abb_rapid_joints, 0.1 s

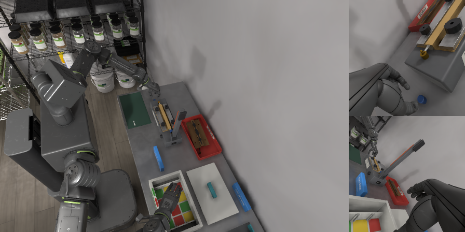R joints 119 118 -120 125 124 -47 -55, 366 -339 1042, 31 33 -89, 61 65 45, 81, tips 13 -11 103, 18 89 104, 3 89 105, -11 90 102, -24 88 86. L joints 97 71 -125 101 74 -26 19, 517 346 897, 0 0 -100, -94 35 0, 15, tips 12 -20 104, 13 -58 105, 6 -37 62, -8 -33 55, -18 -33 50. Torso joints 755. Base. Camera 232 -575 1978, 26 54 -80, 93 -35 7
T_ROB_R: MoveAbsJ [118.5,118.3,-120.1,125.4,124.4,-46.7,-55.4], vmax, fine, tool0;
T_ROB_R: g_MoveTo 80.6;
T_ROB_R: Set_thumb [13.0,-10.7,103.2];
T_ROB_R: Set_index [18.2,89.4,104.1];
T_ROB_R: Set_middle [3.1,89.2,105.4];
T_ROB_R: Set_ring [-10.8,90.3,102.1];
T_ROB_R: Set_little [-23.6,87.6,85.9];
T_ROB_L: MoveAbsJ [97.3,71.2,-125.3,100.9,73.9,-25.6,19.1], vmax, fine, tool0;
T_ROB_L: g_MoveTo 15.1;
T_ROB_L: Set_thumb [12.5,-19.9,104.4];
T_ROB_L: Set_index [12.9,-58.3,105.0];
T_ROB_L: Set_middle [5.6,-36.9,62.0];
T_ROB_L: Set_ring [-7.9,-33.2,55.1];
T_ROB_L: Set_little [-18.1,-32.6,49.8];
Set_torso [755.0];
Set_base [0.0,0.0,0.0];

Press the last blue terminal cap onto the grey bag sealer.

T_ROB_R: MoveAbsJ [118.5,118.4,-120.1,125.5,124.4,-46.8,-55.5], vmax, fine, tool0;
T_ROB_R: Set_thumb [13.1,-10.3,103.6];
T_ROB_R: Set_index [18.1,89.4,104.1];
T_ROB_R: Set_middle [3.2,89.4,105.4];
T_ROB_R: Set_ring [-10.8,90.4,102.1];
T_ROB_R: Set_little [-23.5,87.8,86.0];
T_ROB_L: MoveAbsJ [96.8,71.1,-125.3,100.9,72.8,-25.2,20.0], vmax, fine, tool0;
T_ROB_L: g_MoveTo 15.2;
T_ROB_L: Set_thumb [12.6,-19.7,104.5];
T_ROB_L: Set_index [12.8,-58.2,105.0];
T_ROB_L: Set_middle [5.6,-36.9,62.1];
T_ROB_L: Set_ring [-7.9,-33.2,55.3];
T_ROB_L: Set_little [-17.8,-32.9,49.0];
